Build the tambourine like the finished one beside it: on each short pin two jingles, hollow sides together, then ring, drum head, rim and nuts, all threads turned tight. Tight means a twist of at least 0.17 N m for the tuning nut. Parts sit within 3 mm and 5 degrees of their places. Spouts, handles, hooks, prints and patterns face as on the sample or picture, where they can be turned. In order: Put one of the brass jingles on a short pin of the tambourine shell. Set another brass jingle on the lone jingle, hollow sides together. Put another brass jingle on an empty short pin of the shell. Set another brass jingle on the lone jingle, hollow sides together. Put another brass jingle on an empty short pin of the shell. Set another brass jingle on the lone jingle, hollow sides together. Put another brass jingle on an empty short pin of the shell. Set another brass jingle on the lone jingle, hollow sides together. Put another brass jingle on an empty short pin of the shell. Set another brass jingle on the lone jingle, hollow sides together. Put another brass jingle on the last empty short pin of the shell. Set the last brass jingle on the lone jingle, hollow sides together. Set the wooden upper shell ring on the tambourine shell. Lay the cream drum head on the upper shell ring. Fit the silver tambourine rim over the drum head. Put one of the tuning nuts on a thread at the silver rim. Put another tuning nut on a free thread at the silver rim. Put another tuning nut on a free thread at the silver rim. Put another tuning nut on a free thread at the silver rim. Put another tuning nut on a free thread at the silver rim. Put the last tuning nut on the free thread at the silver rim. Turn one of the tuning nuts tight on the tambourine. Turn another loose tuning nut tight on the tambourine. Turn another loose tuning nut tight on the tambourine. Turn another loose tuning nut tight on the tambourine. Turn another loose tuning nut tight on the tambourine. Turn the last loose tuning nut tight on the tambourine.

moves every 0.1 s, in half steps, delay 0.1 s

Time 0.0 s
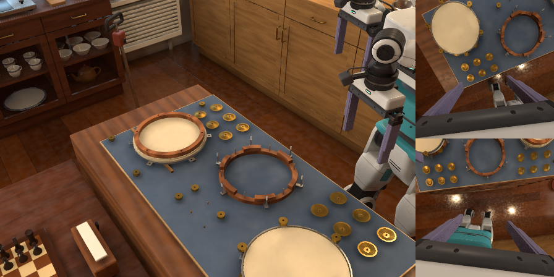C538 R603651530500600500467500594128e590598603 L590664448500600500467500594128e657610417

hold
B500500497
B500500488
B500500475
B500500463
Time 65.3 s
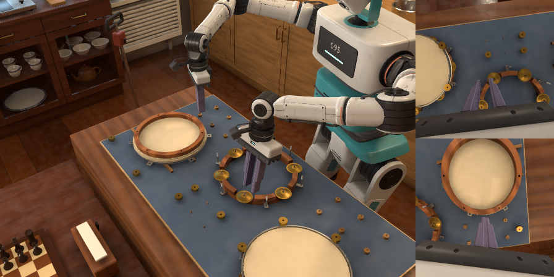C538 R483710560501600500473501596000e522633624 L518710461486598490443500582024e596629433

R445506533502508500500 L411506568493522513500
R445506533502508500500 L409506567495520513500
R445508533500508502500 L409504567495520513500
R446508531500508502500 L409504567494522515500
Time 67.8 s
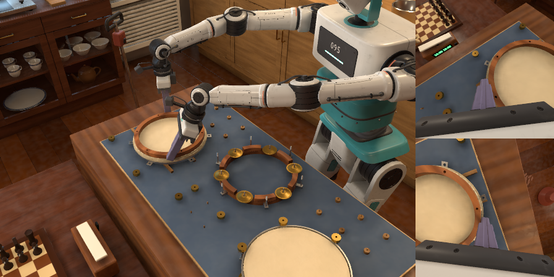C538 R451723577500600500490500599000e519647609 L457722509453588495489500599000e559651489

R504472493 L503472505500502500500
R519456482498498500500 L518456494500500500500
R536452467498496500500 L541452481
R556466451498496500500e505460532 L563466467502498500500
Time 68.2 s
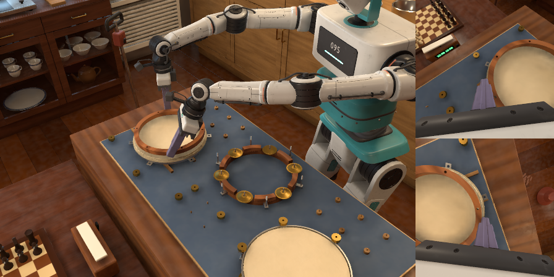C538 R452718576500600501490499599000e519644611 L459717508454588494488501599000e560647486

R571486442498494500500 L580488457502496500500
R578496438498494500500 L589498453502494500500
R578498436496494499500 L593500452502494498500
R581498434497494497500 L593498452502496498500
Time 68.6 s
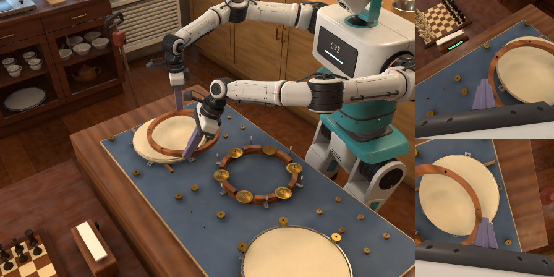C538 R466714566499600501486499599000e520637617 L474713498453588492485501599000e567636463

R581498434497494497500 L594498450502496498500e559468423
R581498432498492500500 L592500449502496498500e561472430
R581498434498492500500 L591500451502494498500
R581498434497494497500 L593500452502494498500
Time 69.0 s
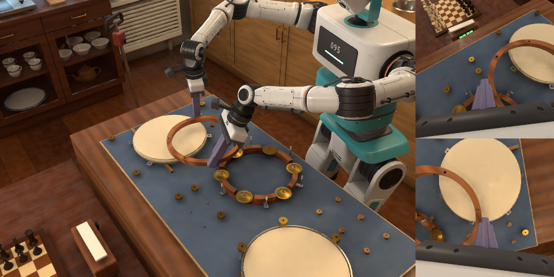C538 R482714553499600501482499598000e520635617 L494713486453588490481501598000e580630446

R581498432497494497500 L591498451502496498500
R581496432498494500500 L592498449502496498500
R581496432498492500500e503486460 L592498449502494498500
R581498434496492499500e504486456 L591498451502494500500
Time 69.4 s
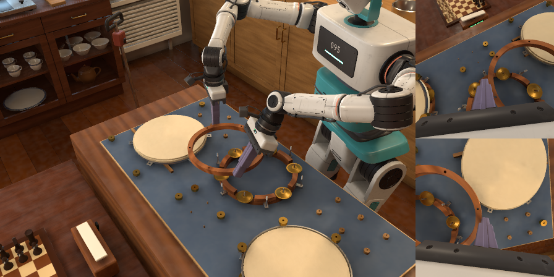C538 R499714541499600501478499598000e520633611 L514713474454588488477501597000e596628433

R580500436496494499500 L589500453502496500500
R573502441496494499500 L579504459502496498500e584512466
R561510450 L565512466500496498500e570522473
R539520466 L541520483e543532481
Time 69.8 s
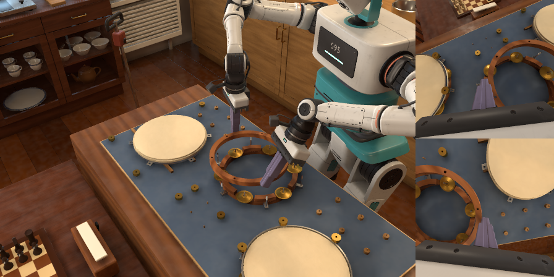C538 R515714529499600501473499596000e521631601 L533713463455588487472500596000e616631423

R517524481497498497500 L517526496
R507518489 L503518505
hold
hold
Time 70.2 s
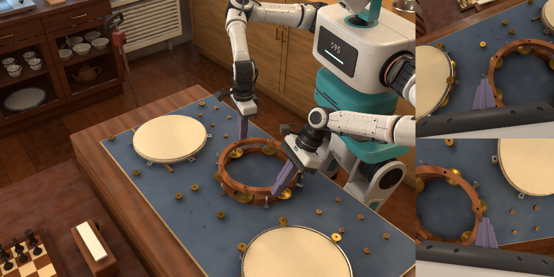C538 R520719525500600501472499596000e521632597 L538718459455588485471501596000e621635421

hold
hold
R503502495 L498504508
R503506495 L498508508
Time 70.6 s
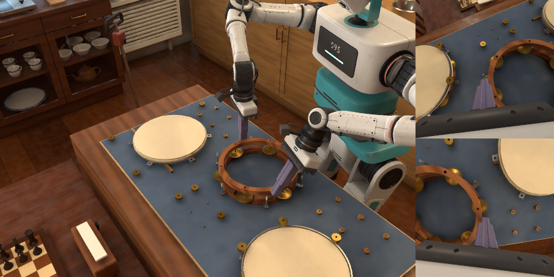C538 R520719525500600501472499596000e521633597 L538718459456588485471502596000e621635421

R503510495498500500500 L498510508
R504510493 L496510507
R504512493 L498512508
R503512495 L498512508
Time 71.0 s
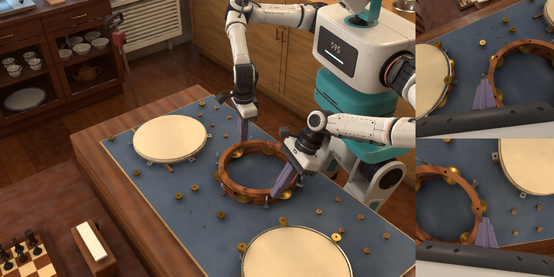C538 R520722526500600501473499596000e521634597 L538720459456588485471502596000e620636421

R502508498 L499508504
R500502502 L500502498
R498496508 L504496493
R497490512 L505488489502502500500
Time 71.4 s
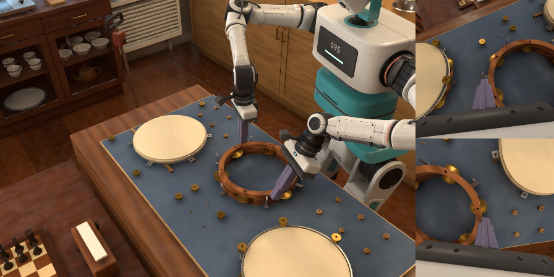C538 R520723526500600500472500596000e521635598 L538722459455588486472501596000e620637421

R496468509 L502466492
R490450510500502500500 L491448502
R465458529500504500500 L458456523500502500500
R437480551500504500500 L424478544500504500500
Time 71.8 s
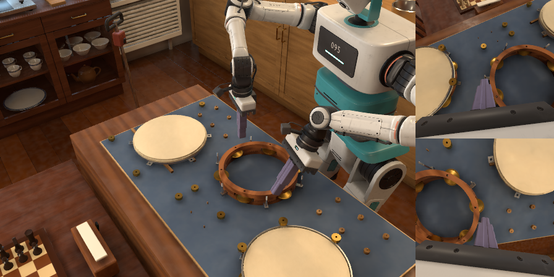C538 R518715528500600500473500596000e521632601 L537714459455588487473500596000e624636420

R420494564500506500500 L405494556500506500500e394474541
R417500565500506500500 L403498556500506500500
R420500564500506500500 L407500555500506502500
R420500564500506500500e502504537 L407500555500506502500
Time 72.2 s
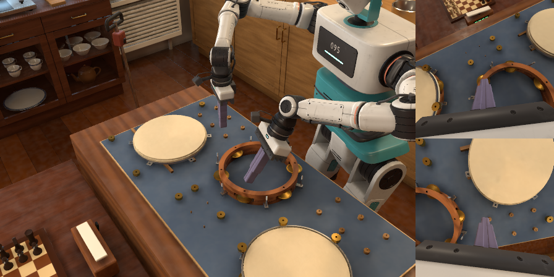C538 R501714542500600499477501597000e520632612 L517712470455589489477500597000e603630428

R418500563500506500500 L405500556500506502500
R418500563500506500500 L405500556500506500500
R419502566502506500500 L406500554500506500500
R419500566502506502500 L404500554500506502500
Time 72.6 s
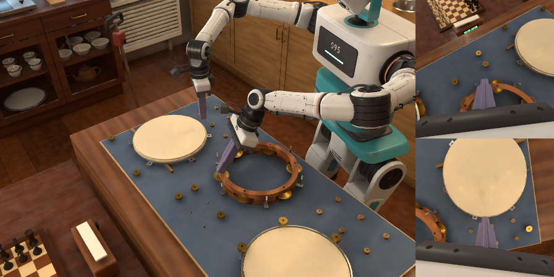C538 R483714556501600499482501598000e521634620 L496712482455589491481500598000e585631441

R420500564502506502500 L406500552500506502500
R420500564500506500500 L406500552502506502500
R418500561500506500500 L404500552502506502500
R420502562 L406502552500506502500
